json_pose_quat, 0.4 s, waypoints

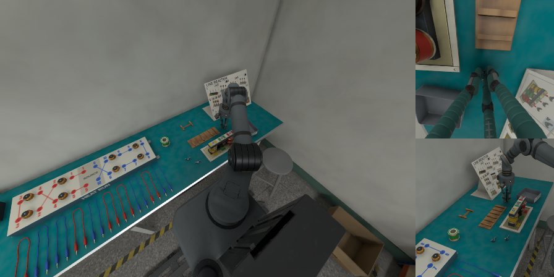R 537 -412 19, 0 0 -100, 69 72 0, 16. Camera 1 125 828, 50 -35 -79, -58 -82 0
{"arm": {"position": [0.537, -0.412, 0.019], "rotation": [0.002, 0.373, 0.928, -0.001], "gripper": 0.016}}

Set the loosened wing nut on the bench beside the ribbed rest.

{"arm": {"position": [0.537, -0.412, 0.017], "rotation": [0.003, 0.372, 0.928, -0.002], "gripper": 0.000}}
